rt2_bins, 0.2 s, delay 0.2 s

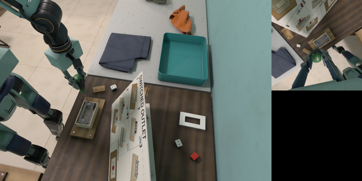R 424 81 1043, 1 1 -100, -36 -93 -2, 31. Base. Camera 723 -289 1601, -11 54 -83, 98 18 -1

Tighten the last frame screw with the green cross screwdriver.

0 129 128 125 128 128 128 217 128 128 128
